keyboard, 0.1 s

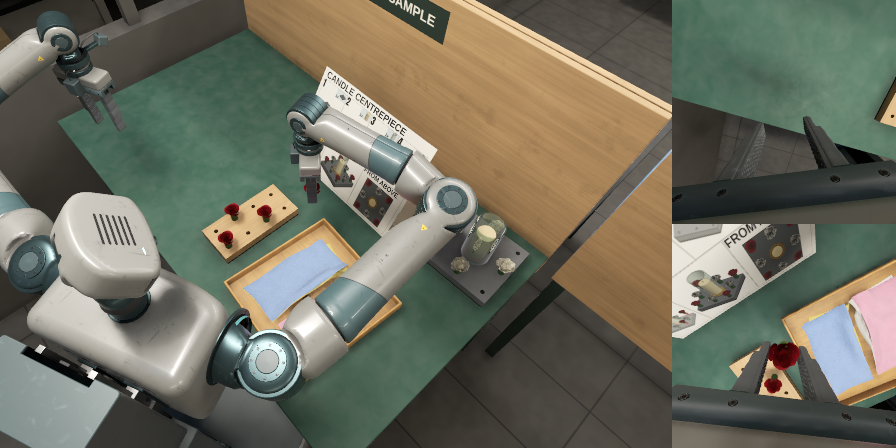R -53 902 682, 0 100 1, 4 1 -100, 44. L -594 839 860, 0 100 0, 92 0 -38, 61. Base. Camera 1078, 1 84 54, 100 -1 0

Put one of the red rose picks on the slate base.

R> d13 r1 s11 x2
